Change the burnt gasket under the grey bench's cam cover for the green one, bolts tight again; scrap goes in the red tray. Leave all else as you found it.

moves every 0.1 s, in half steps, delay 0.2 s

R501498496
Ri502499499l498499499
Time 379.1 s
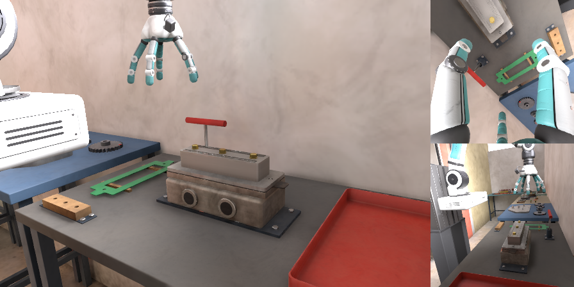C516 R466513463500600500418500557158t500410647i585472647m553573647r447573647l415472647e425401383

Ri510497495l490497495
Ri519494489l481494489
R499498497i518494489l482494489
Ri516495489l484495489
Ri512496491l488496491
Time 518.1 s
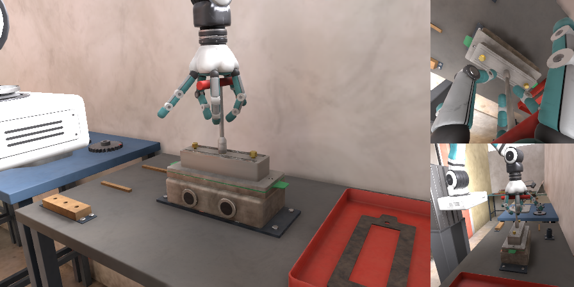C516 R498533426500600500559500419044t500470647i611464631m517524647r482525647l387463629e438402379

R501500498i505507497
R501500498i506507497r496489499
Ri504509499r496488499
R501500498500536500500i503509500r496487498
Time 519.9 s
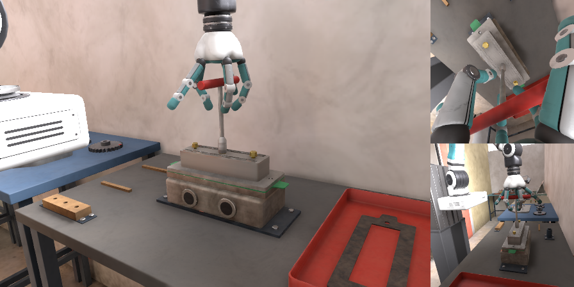C516 R500526423500600500582500443043t500470647i614465628m517524647r482523646l387463629e435401376

R501498498t500504500m498497500r503498500
R503498499t500505500m497496500r504496500
Rt500505500m497496500r504496500
Rt500505500m497496500r503495500
R498500499t500505500m497496500r503495500
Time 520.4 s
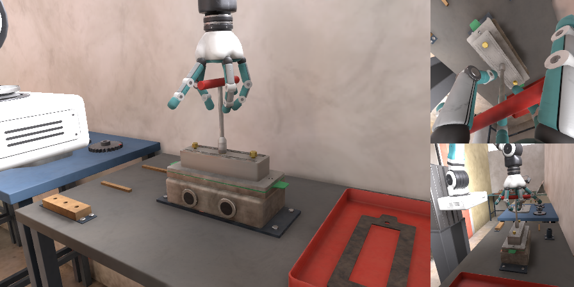C516 R501526423500600500582500443039t500473647i613464629m516522647r484522647l387463629e436401376

Rt500505500m497496500r503495500
Rt500505500m497496500r504495500
Rt500505500m497496500r504495500
Rt500505500m497496500r504495500
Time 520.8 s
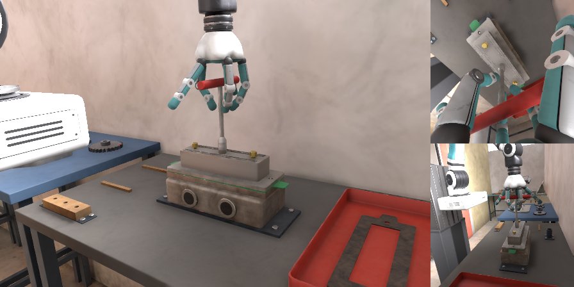C516 R501527424500600500582500443027t500479647i613464629m513518647r488517647l387463629e436401376

Rt500505500m497495500r504495499
Rt500505500m497495500r504494499
Rt500506500m497495500r504495500
Rt500506500m496495500r503495500
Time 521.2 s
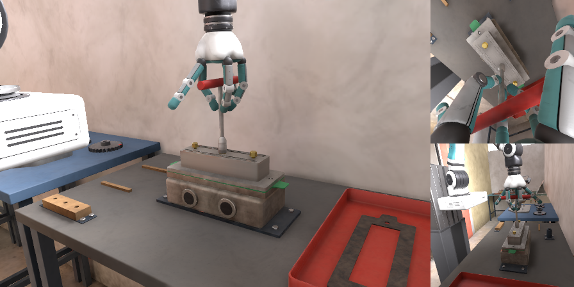C516 R501527424500600500582500443014t500485647i613464629m510513647r492511647l387463629e436401376

Rt500500499m496495499r500500499
Rt500501499m497496500r501498498
Rt500511494i499500501m495493495r507491494l502501501
Rt500518490i495501504m492490492r510486491l505502504
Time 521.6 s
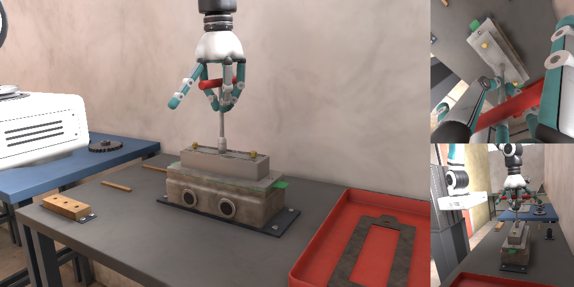C516 R501526424500600500582500443007t500488648i613464629m507509648r493509648l387463629e436401376

Rt500519489i493502506m492489490r511486490l508503507
Ri494502505r510486490l507502505
Rt500517490i494502505l504501503
R501496498t500516490i494502505m491489491l502501501
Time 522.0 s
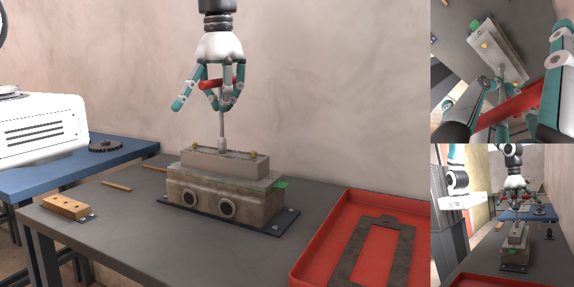C516 R501527424500600500582500443004t500490647i609465633m506508647r494508648l394466636e436401376

R499488496i494502505
R500480494i494502504l499500499
R508472490500512500500i497501502
R520468484500526500500
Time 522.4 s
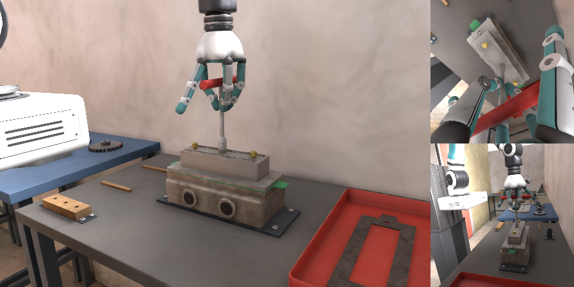C516 R501526423500600500582500443005t500490647i602467638m507508647r494509648l403468642e435401376

R541476468500552500500t500518489i498501501m490487490r510484489
R558490454500576500500t500520486m489486488r511482487
R561502453500578500500t500522485i497501502m487484487r512481486
R554508461500566500500i497501502
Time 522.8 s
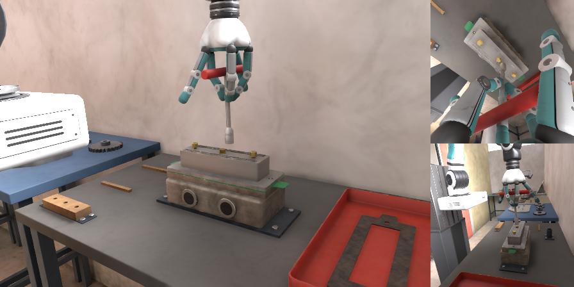C516 R506521420500600500567500426004t500490647i599468641m507508647r494509648l405469643e435401374

R529504476500540500500
Ri499500501
hold
R498498499i501500499
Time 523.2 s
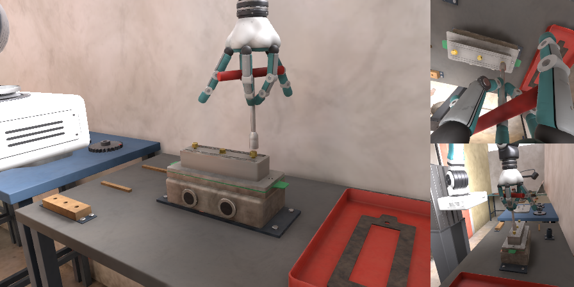C516 R517522412499600500526501403004t500491647i595469643m506508647r494508648l405469643e441403374

R498500499i504499497
R496504499
R494510498500504500500
R494514498500514500500
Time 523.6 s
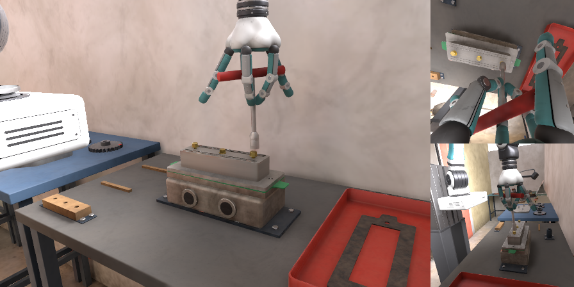C516 R516522412500600500525500403004t500491647i594469644m506508647r494508648l405469643e441403374

R496514499500520500500
R498508499501514498500
hold
R499498497500502500500
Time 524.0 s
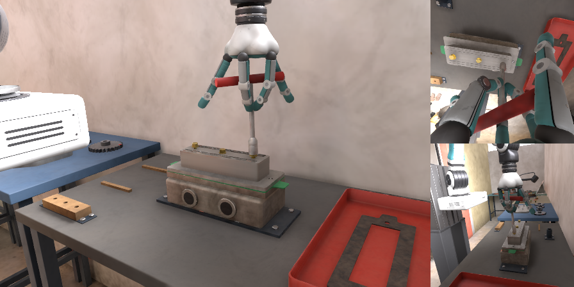C516 R516525412499600500517500401004t500491647i595469643m506508647r494508648l405469643e442403375

hold
hold
R498494499500498500500t500516490m490488491r510485490l496499498
R500490500500496500500t500506497i501500499m497496497r503495497l499500499
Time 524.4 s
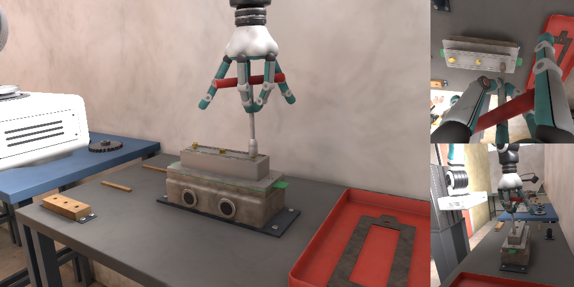C516 R516525412500600500514500401004t500491647i595469643m506508647r494508648l405469643e442403375

R503486499t500499500i501500500m500500499r500500499l501500500
R503484499500498500500i501500500m500501500r500501500
R501484498500496500500t500500499m500500499r500500499l500500501
R501480498t500500499m500501500r500500499l498500499
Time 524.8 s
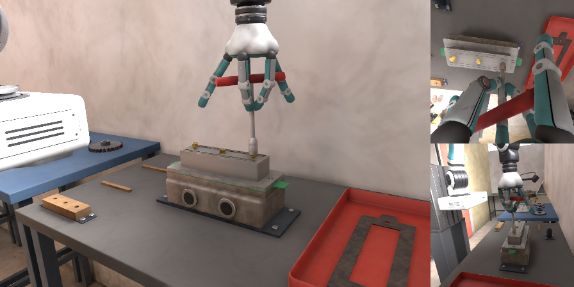C516 R516524412500600500516500401006t500489647i593470644m507509647r493509648l404469643e442403374

R501464498502498501500t500498499i504498497m502502499r498502499l496499498
R501446498502498501500t500494500i507497495m504506500r496506499l492497495
R499432497500498500500t500490500i512496491m506508500r494508499l489496492
R499430497t500489500i516495488m506509500r494508499l490497492
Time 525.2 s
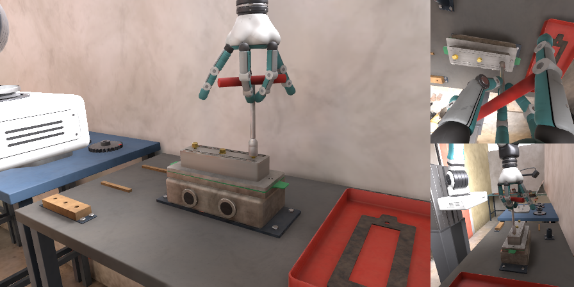C516 R517519412500600500518500402010t500488647i594470644m508510647r492510648l403469642e440402373

R498456499t500489499m507509500r493509500l492498494
R500486500500500500500t500491500i509497493m506508500r494508500l493498494
Ri504499496m504505500r496505500l496498496
R499500497t500498500i504499496l497499497
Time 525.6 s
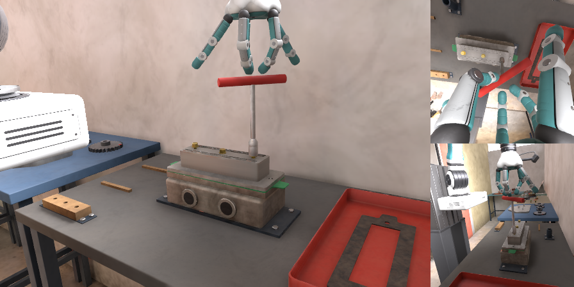C516 R517506412500600500519500402032t500475647i606465635m514519646r486519646l393465634e434400371

R497498501t500503500m499499500r501499500l498499498
R492498529t500507500m496495500r504495500
R489502557t500509500m494492500r506493500
R490514560t500510500m493491500r507491500
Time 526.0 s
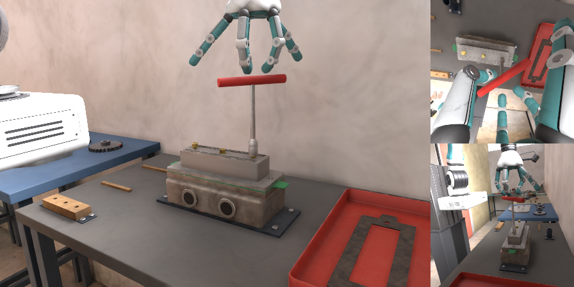C516 R517506413500600500519500402043t500471647i611464630m518524646r482524646l388464630e434400371

R496526543t500506500m495493500r505493500
R514522513t500509496i498500502m495494497r504494497l501500501
R535512491502498501500t500501500i501500500m499499500r500499500l501500500
R541504472503482499500t500503500m498498500r501498500
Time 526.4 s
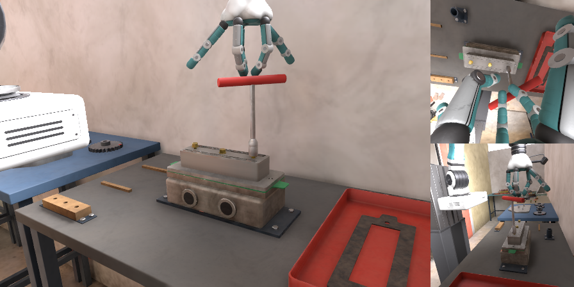C516 R515509424500600500519500402022t500482647i612464629m511515647r489516647l387463629e438402375

R537500460501466498500t500505498i499500501m497495498r503496498
R529498447500462500500t500519488i497501503m489485489r511486490l501500501
R520500437500460500500t500526480i494502505m485479482r515479483l503501502
R493500430500460500500t500518487i492503506m489485488r511485488l505502504
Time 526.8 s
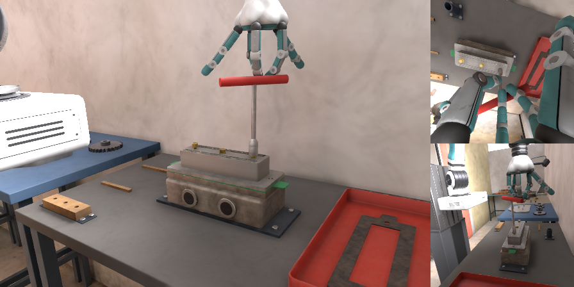C516 R523511420500600500532500405013t500486646i612464630m509512646r491512646l391464633e442403376

R462500432498460499500t500491507i503499497m502506505r498506505l495499495
R436498459499460497500t500490506i505498495m502507504r497507504l494498495
R423498497500460500500t500490506i507498494m502507504r497507504l493498494
R433500534499460502500r499504502
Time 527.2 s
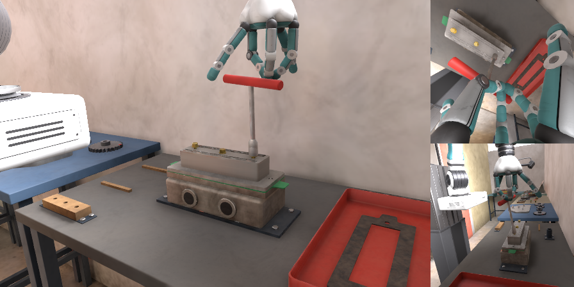C516 R520512404500600500562500421002t500493643i608465633m507507644r493507644l392465634e435400369

R456500561500460500500
R496500573500460500500
R531500568500460500500t500501500m500499500r500499500l498499498
R562500541499460502500t500501500
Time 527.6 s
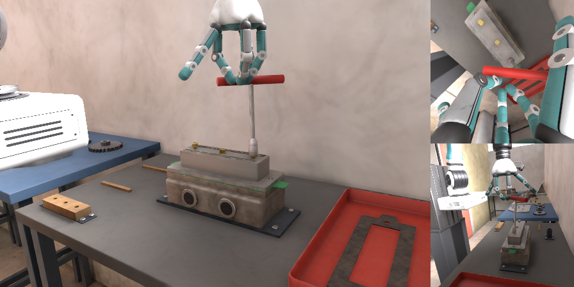C516 R508511411501600500581500441013t500486646i612464629m508512647r491512646l389464631e430399369

R578500508502460501500m504499501r501499500
R569500467502460501500l499500499
R543498437500460500500
R505498424501460498500
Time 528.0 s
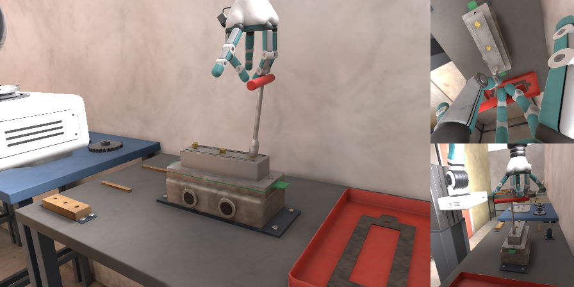C516 R520512421500600500595500469011t500486647i612464629m508511646r491511646l387463629e441403376

R470500428501460498500
R439498456500460500500r500501500
R422500486500460500500t500498501
R431500527500460500500
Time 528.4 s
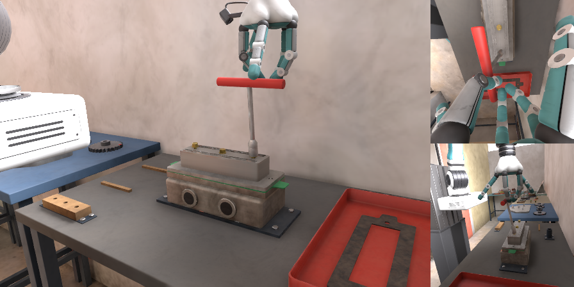C516 R522512406500600501600500499010t500488646i613464629m508511646r492511646l387463629e439401371

R451498557498460499500
R490500573498460499500
R526500572499460502500
R558502547501460503500m503500501
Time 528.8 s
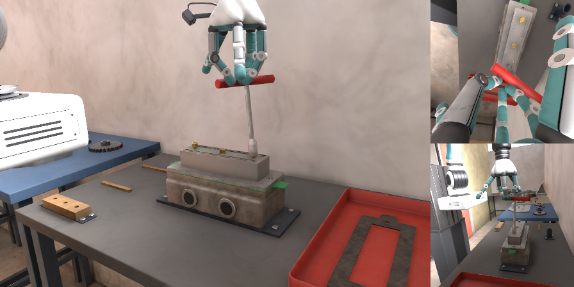C516 R508512410501600500595499530011t500486647i613464629m506512646r492511646l387463629e430399369

R576500514502460501500
R571500472502462501500m500501500
R549500439500462500500
R512498424501460498500r499501501
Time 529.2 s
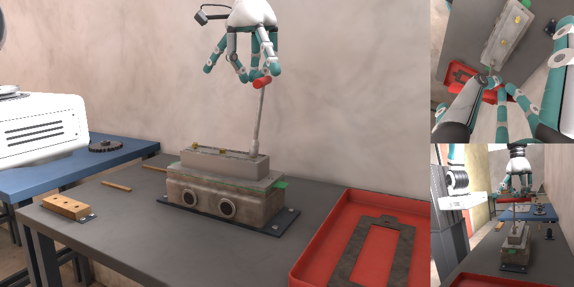C516 R519512421500600500582500558011t500486647i613464629m509511647r492511646l387463629e440403376

R475498426501460498500
R444498449501460498500
R426498483498460499500
R429498522498460499500
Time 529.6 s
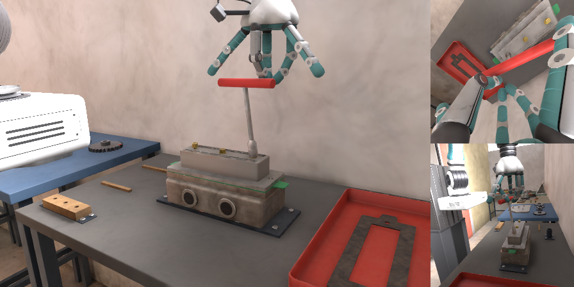C516 R523512407500600501561500579012t500486647i613464629m508511646r492512647l387463629e440402371

R446500553500460500500
R480502571499460502500m503499501
R519500572499460502500r501500500
R554500551500460500500m501500501
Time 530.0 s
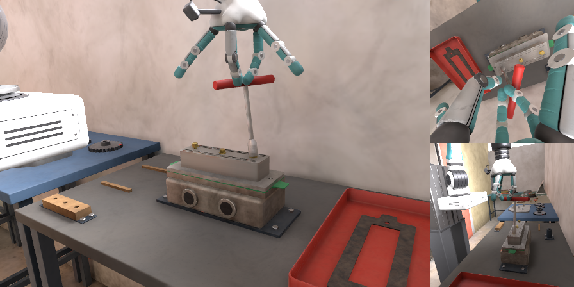C516 R509512410501600500534499594012t500486647i613464629m506511646r491512647l387463629e430399369

R574502519502460501500
R571500478502460501500
R555498445500460500500r499500500
R520498424501460498500
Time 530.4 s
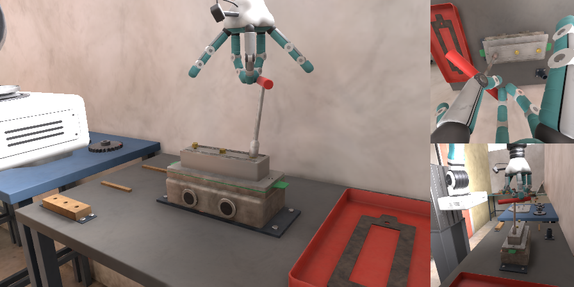C516 R518512421500600500503500600012t500486647i613464629m508511647r493511646l387463629e440402375

R482500424501460498500
R447498446501460498500
R426498476500460500500
R425498516498460499500
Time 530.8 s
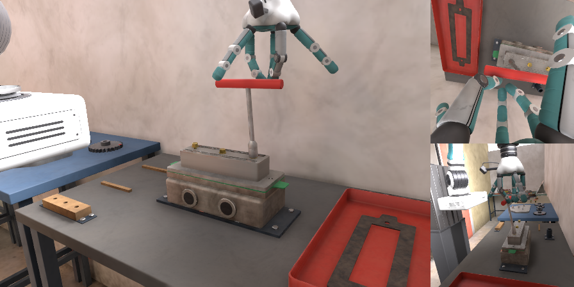C516 R523513407500600501473499596012t500486647i613464629m508511647r492511646l387463629e440402372

R439502547498460499500
R470500562500460500500
R500500561499460502500
R519500549499460502500
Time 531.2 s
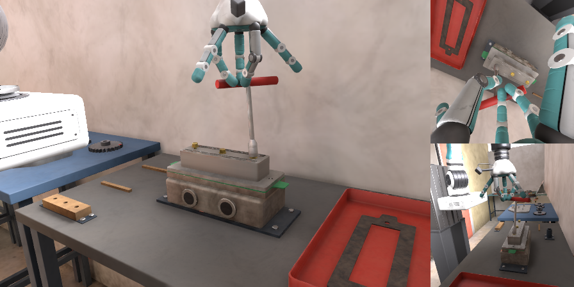C516 R509512409501600500444500583011t500486647i613464629m508511647r492510646l387463629e430399369

R527500533502460501500
R523498519502460501500
R516498508500464500500
R509498503501478498500
